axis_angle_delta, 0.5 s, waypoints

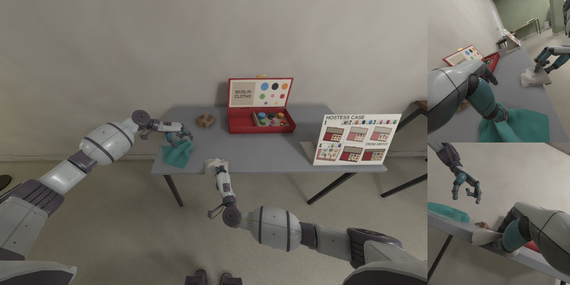R 545 -21 19, 81 20 -55, 56 -1 83, 1, tips 21 43 154, 24 74 155, 9 54 93. L 687 176 117, -3 -34 -94, -33 89 -32, 53, tips 22 -8 153, 22 -108 155, 9 -54 93. Base. Head 0 48. Camera 127 0 732, 67 0 -74, 0 -100 0

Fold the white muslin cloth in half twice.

right position: -0.2 0.0 0.4; gripper: 0.0; thumb: 0.0 1.2 0.0; index: 0.2 -1.1 -0.1; middle: 0.0 0.0 0.0
left position: 0.0 0.0 0.0; gripper: 5.3; thumb: 0.0 0.1 0.0; index: 0.0 0.0 0.0; middle: 0.0 0.0 0.0
base: 0.0 0.0 0.0
head: 0.1 0.0
